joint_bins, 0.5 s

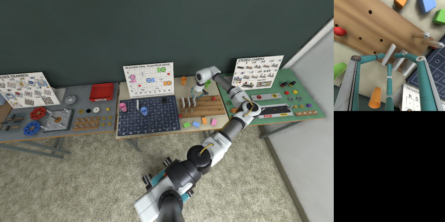R joints 75 91 -77 83 -89 85 112, 417 -608 88, 0 0 -100, 50 86 0, 32, tips 0 -22 199, 19 12 199, -19 11 199. Torso joints 345. Base. Head -36 62. Camera 62 -50 1031, 38 -27 -89, -59 -81 0

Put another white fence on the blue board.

119 125 122 124 130 113 127 46 128 128 128 128 128 128 128 128 128 128 128 128 128 128 128
